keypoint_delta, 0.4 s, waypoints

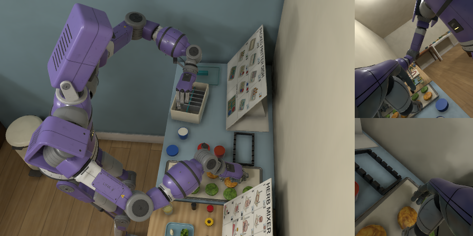R 119 1357 669, 0 100 0, 100 0 4, 62, tips 15 8 124, 24 85 126, 7 86 125, -10 40 66. L -77 1217 952, -13 87 -48, 23 50 84, 16, tips 15 -25 125, 15 -69 125, 6 -44 74, -10 -40 66. Base. Camera 1395, -6 81 59, 100 8 0

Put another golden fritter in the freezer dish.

R500519500505499497495499501t500503500i500499500m500498500r500500500 L500500500501502504499498496t500501500i500500500m500500500r500500500 B500500500
